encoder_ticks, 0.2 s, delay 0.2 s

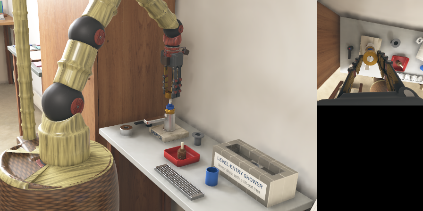R joints -25 31 3 93 0 53 -167, 613 269 206, 2 1 -100, 20 -98 0, 47. Torso joints 231. Base. Camera -379 -1190 810, 50 79 -36, 85 -53 3
1767,2396,2081,3102,2048,2646,148,47,231,0,0,2048

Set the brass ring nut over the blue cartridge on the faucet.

1767,2405,2086,3099,2050,2639,147,39,231,0,0,2048
